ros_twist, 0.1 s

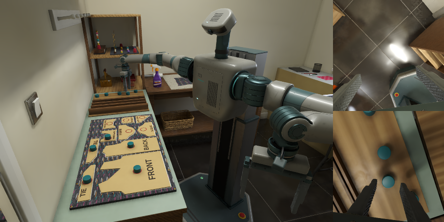R 204 -923 64, 0 0 -100, -76 -65 0, 54. L 334 511 174, 0 0 -100, 57 -82 0, 128. Base. Camera 811 724 679, -47 -77 -44, -85 53 -1

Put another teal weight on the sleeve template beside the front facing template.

right_twist: {linear: {x: 0.000, y: 0.000, z: -0.060}, angular: {x: 0.00, y: 0.00, z: 0.00}}
right_gripper: {position: 0.054}
left_twist: {linear: {x: 0.000, y: 0.000, z: 0.000}, angular: {x: 0.00, y: 0.00, z: 0.00}}
left_gripper: {position: 0.128}
cmd_vel: {linear: {x: 0.000, y: 0.000}, angular: {z: 0.00}}
